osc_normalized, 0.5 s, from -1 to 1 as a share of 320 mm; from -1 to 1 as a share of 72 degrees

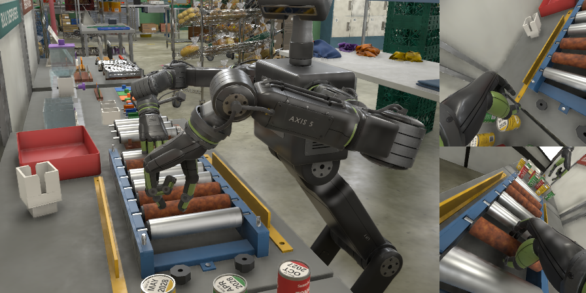R 406 -64 995, -1 6 -100, -1 100 6, 48, tips 15 15 124, 24 79 125, 6 78 125, -10 40 66, -21 39 59. L 482 443 1114, 0 0 -100, -87 49 -1, 10, tips 15 -29 124, 15 -64 125, 6 -44 74, -10 -41 66, -22 -39 60. Base. Camera 623 1147 1457, -29 -90 -32, -95 31 0

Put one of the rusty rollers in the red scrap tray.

[-0.001, 0.001, 0.000, 0.000, 0.000, 0.000, 0.18, 0.001, 0.003, 0.000, 0.000, -0.024, 0.000, 0.000, -0.017, 0.000, 0.000, 0.000, 0.000, 0.000, 0.000, 0.000, 0.000, 0.000, 0.000, 0.000, 0.000, 0.000, 0.80, 0.000, 0.000, 0.000, 0.000, 0.000, 0.000, 0.000, 0.000, 0.000, 0.000, 0.000, 0.000, 0.000, 0.000, 0.000, 0.000, 0.000, 0.000]
